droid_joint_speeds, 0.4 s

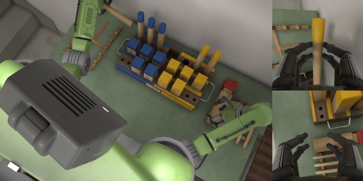R joints 34 -22 83 39 86 -150 45, 428 -316 121, 2 44 -90, 99 -16 -6, 52, tips 18 -34 146, 18 34 146, -18 34 146, -18 -34 146. L joints 18 23 26 65 143 111 -60, 653 392 137, 34 14 -93, 94 -12 33, 24, tips 18 20 145, 18 -20 145, -18 -20 145, -18 20 146. Torso joints 721. Base. Camera 50 -157 1199, 26 17 -95, 50 -87 -2

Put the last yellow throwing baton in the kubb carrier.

[0.00, 0.00, 0.00, 0.00, 0.00, 0.00, 0.00, 0.59, 0.000, 0.000, 0.000, 0.000, 0.000, 0.000, 0.000, 0.000, 0.000, 0.000, 0.000, 0.000, -0.52, -0.48, 0.21, 0.71, -0.34, -0.45, 0.26, 0.93, 0.000, 0.000, 0.000, 0.000, 0.000, 0.000, 0.000, 0.000, 0.000, 0.000, 0.000, 0.000, 0.000, 0.000, 0.000, 0.000]
